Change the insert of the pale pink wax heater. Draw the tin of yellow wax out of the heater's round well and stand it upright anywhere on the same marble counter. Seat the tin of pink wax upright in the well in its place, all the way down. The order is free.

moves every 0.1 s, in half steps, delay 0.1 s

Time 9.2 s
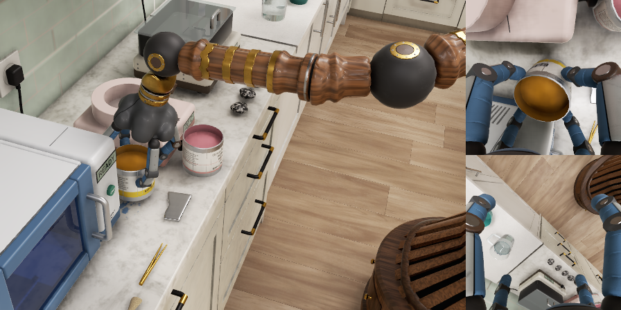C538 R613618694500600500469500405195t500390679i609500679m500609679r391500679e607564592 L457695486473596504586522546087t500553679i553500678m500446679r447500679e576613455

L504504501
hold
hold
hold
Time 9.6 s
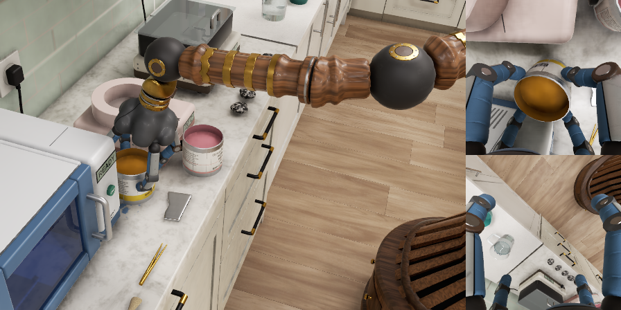C538 R613618694500600500469500405195t500390679i609500679m500609679r391500679e607564592 L457696486473596504586522546087t500553679i553500678m500446679r447500679e576613455

L504498501t500492498i489501497m499512497r512499497
L504496501t500501500i499500500m500501500r501500500
L504494501i501500500m500499500r499500500
L504490501t500502500i501500500m500499500r498500500
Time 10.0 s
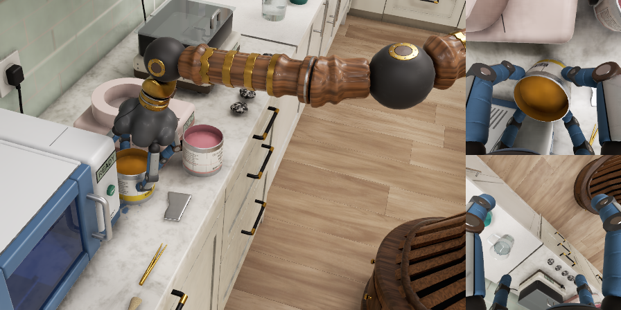C538 R613618694500600500469500405195t500390679i609500679m500609679r391500679e607564592 L457696486473596504586522546091t500554679i555500679m501444679r446500679e576613456

L504476501t500502500i501500500m500499500r498500500
L504458501t500503500i502500500m500498500r498500500
L505440503t500508500i508500500m499492500r492500500
L511430506t500513500i514500500m499487500r487500500e499468494
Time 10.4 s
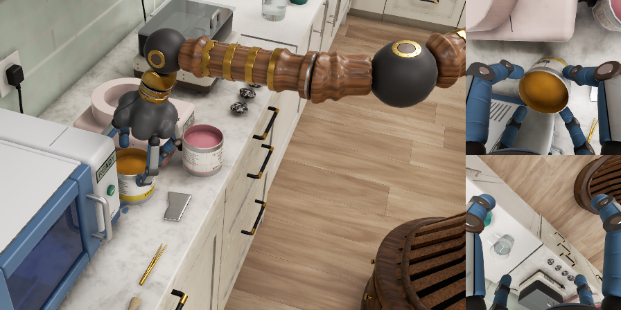C538 R613618694500600500469500405195t500390679i609500679m500609679r391500679e607564592 L457688486473596504586522546099t500559679i558500679m500440679r442500679e577610453

L528440521t500511500r488500500e506472481
L550458533t500507500e513484470
L567482547e520500465
L578498556e521510468
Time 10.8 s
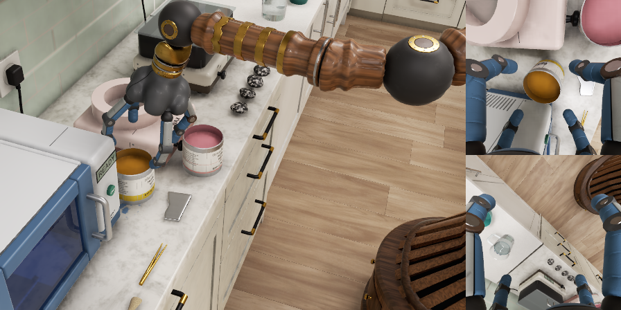C538 R613618694500600500469500405195t500390679i609500679m500609679r391500679e607564592 L466679492472596504586523546120t500570679i570500679m500430679r431500679e581605444

L583506559e521512472
L583508559e517512477
L582508557e514512483
L578508554e511512488
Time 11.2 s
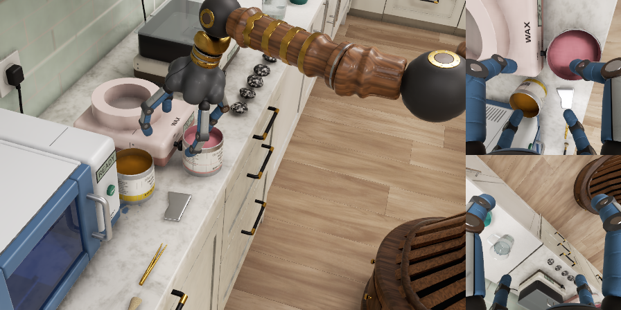C538 R613618694500600500469500405195t500390679i609500679m500609679r391500679e607565592 L484680505472596504586523546121t500570679i570500679m500430679r431500679e586607437

L560506544e505512497
L542504532e500506502
L523502517e497504505
hold
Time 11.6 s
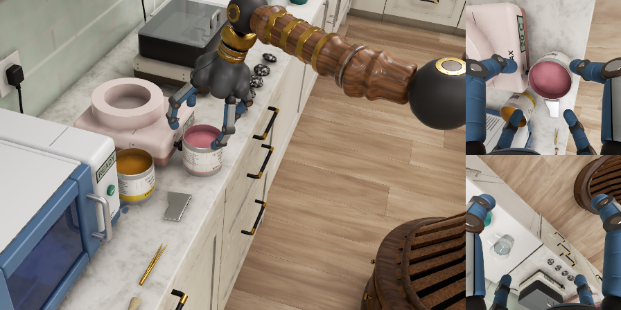C538 R613618694500600500469500405195t500390679i609500679m500609679r391500679e607565592 L494682511473596504586523546121t500570679i570500679m500430679r431500679e587608435

L502498500
hold
hold
hold
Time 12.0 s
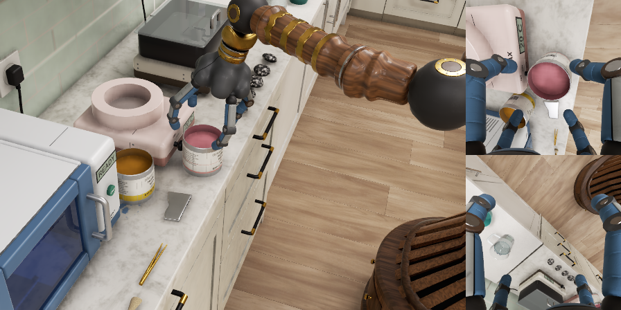C538 R613618694500600500469500405195t500390679i609500679m500609679r391500679e607565592 L493682511473596504586522546121t500570679i570500679m500430679r431500679e587608435

L502498502
L499500504
hold
hold
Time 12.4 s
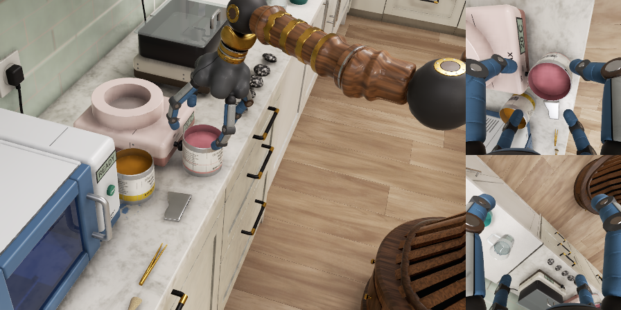C538 R613618694500600500469500405195t500390679i609500679m500609679r391500679e607565592 L493682512473596504586522546121t500570679i570500679m500430679r431500679e587608435

hold
L506512501t500495500i495500500m500505500r505500500
L506530501
L506542501t500495500i495500500m500505500r505500500
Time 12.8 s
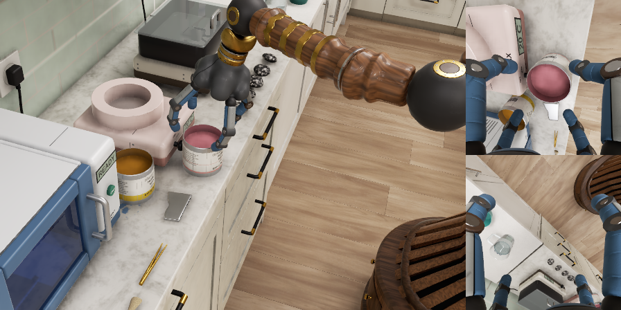C538 R613618694500600500469500405195t500390679i609500679m500609679r391500679e607565592 L493686511473596504586522546114t500567679i567500679m500433679r434500679e588611436

L504544501t500495500i495500500m500505500r505500500
L504540501t500495500i495500500m500505500r505500500e500522508
L504532501t500495500i495500500m500505500r505500500e498514508
L503518503t500495500i495500500m500505500r505500500
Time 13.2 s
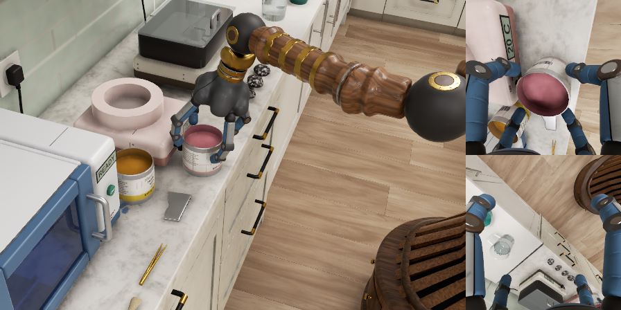C538 R613618694500600500469500405195t500390679i609500679m500609679r391500679e607565592 L494695511473596504586522546102t500561679i561500679m500439679r439500679e588615436

Lt500495500i495500500m500506500r505500500
L504496501t500495500i495500500m500506500r505500500
Lt500495500i495500500m500501500r505500500
Lt500495500i495500500r505500500
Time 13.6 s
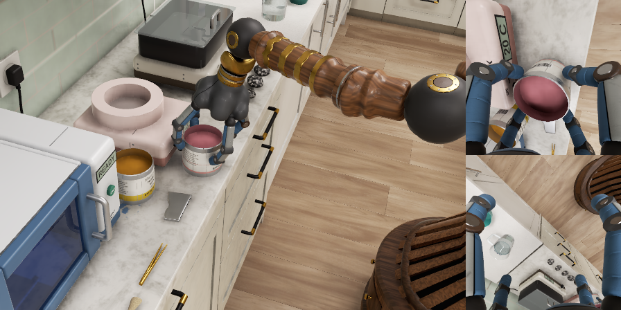C538 R613618694500600500469500405195t500390679i609500679m500609679r391500679e607565592 L494696511473596504586522546094t500555679i555500679m500441680r445500679e588616436

Lt500500499i495500500r505500500
Lt500498499i498500499m500504499r502500499
Lt500492498i490501497m500513497r510500497
Lt500486497i481501495m500521495r518500495
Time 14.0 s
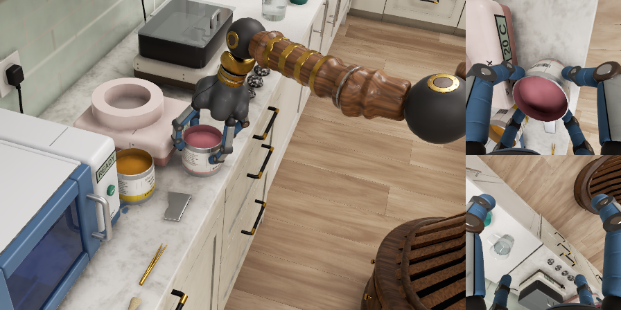C538 R613618694500600500469500405195t500390679i609500679m500609679r391500679e607565592 L494696511473596504586522546092t500553679i554499679m500441679r447500679e588616436

Lt500483496i476501493m500526493r523500493
L504492501t500484495
L504474499
L506450499
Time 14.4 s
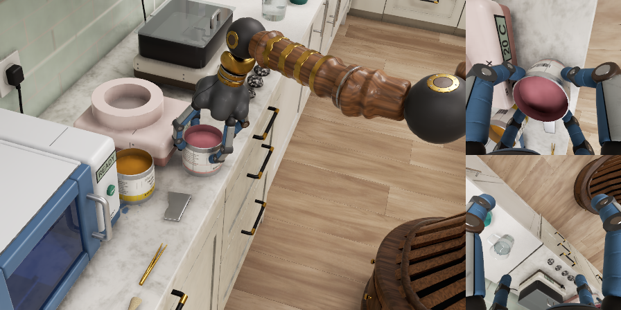C538 R613618694500600500469500405195t500390679i609500679m500609679r391500679e607565592 L494694511473596504586522546090t500553679i553500679m500443679r448500679e588615436

L506420499e495464495
L504398501e493448494
L490392508e481444510
L472400516e469448530
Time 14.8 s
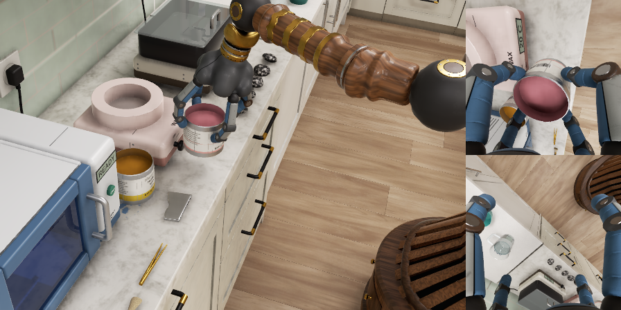C538 R613618694500600500469500405195t500390679i609500679m500609679r391500679e607564592 L494675511473596505586522546090t500553679i553500679m499443679r448500679e587605435

L448420532e458458552
L429442544e446468576
L416464549e443480594
L411480550e444490605
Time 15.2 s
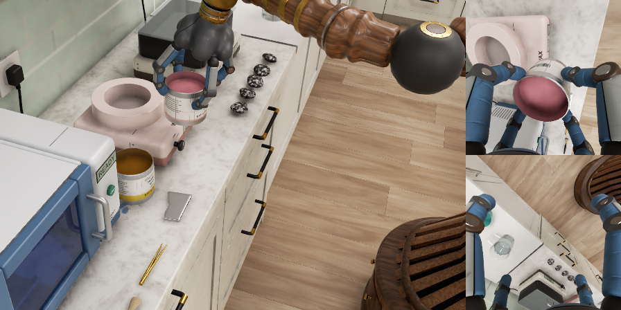C538 R613618694500600500469500405195t500390679i609500679m500609679r391500679e607565592 L478662520474596505586521546090t500553679i553500679m499443679r448500679e577597449

L411490550e451494610
L414494549e456498619
L425494543e462494617
L434496539
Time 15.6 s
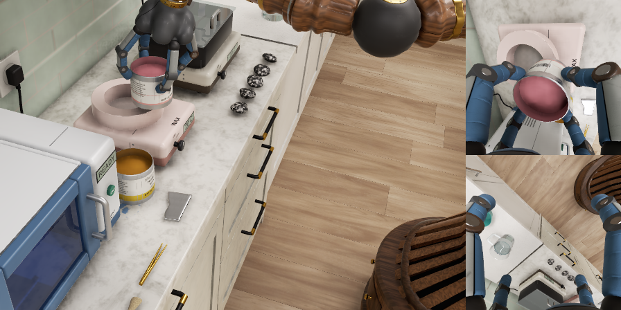C538 R613618694500600500469500405195t500390679i609500679m500609679r391500679e607564592 L459662531475597505587520546090t500553679i553500679m499443679r448500679e567595474

L441494534m502524493r522499493
L451494528
L468496517
L488494508
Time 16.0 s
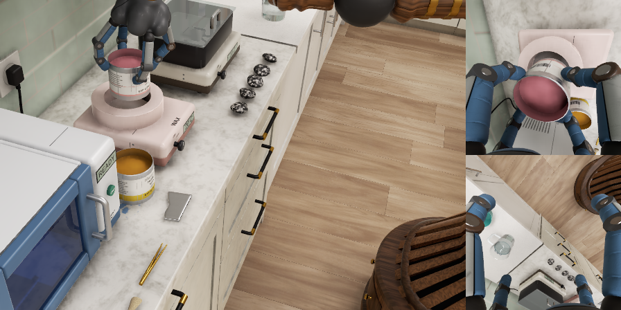C538 R613618694500600500469500405195t500390679i609500679m500609679r391500679e607565592 L447662537475597505587520546090t500553679i553500679m500443679r448500679e564594496

hold
R504498499 L505494497
hold
L506496501500500502500
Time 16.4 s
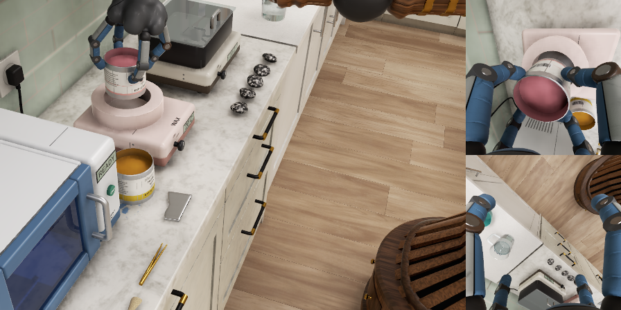C538 R613618694500600500469500405195t500390679i609500679m500609679r391500679e607565592 L446662537473596505586522546090t500553679i553500679m500443679r448500679e564594496

hold
hold
hold
hold
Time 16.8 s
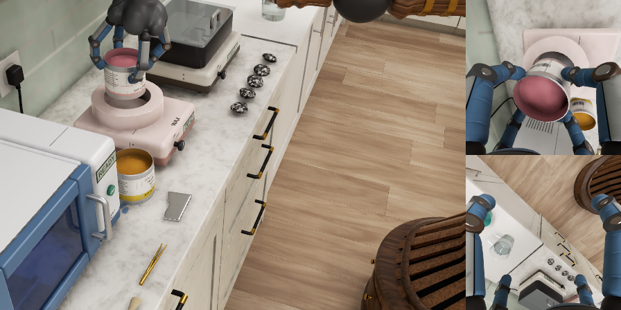C538 R613618694500600500469500405195t500390679i609500679m500609679r391500679e607565592 L446662537473596504586522546090t500553679i553500679m500443679r448500679e564594496

L509492498
L511492498
hold
hold
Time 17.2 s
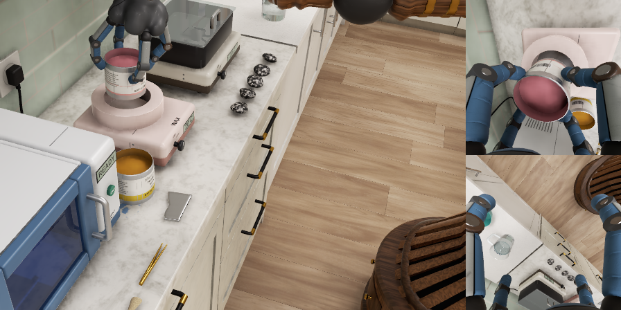C538 R613618694500600500469500405195t500390679i609500679m500609679r391500679e607565592 L447662537473596504586522546090t500553679i553500679m500443679r448500679e564594494

L506496501
L506510501
L508526502
L507536504
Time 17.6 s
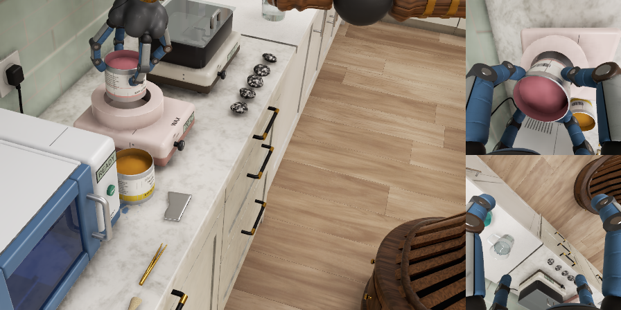C538 R613618694500600500469500405195t500390679i609500679m500609679r391500679e607565592 L447665537473596504586522546090t500553679i553500679m500443679r448500679e564596494

L506538501
L506536501
L506530501
L508522502
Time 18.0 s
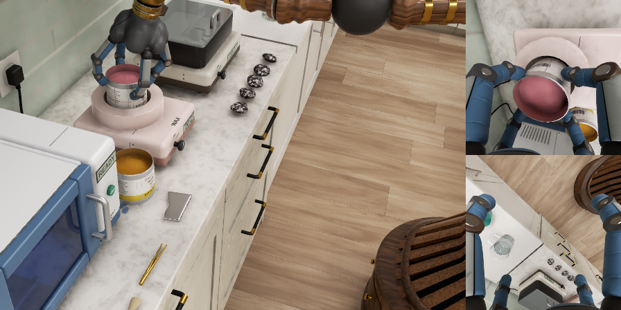C538 R613618694500600500469500405195t500390679i609500679m500609679r391500679e607565592 L447675537473596504586522546090t500553679i553500679m500443679r448500679e565601496

L508510502
L506502501
hold
hold
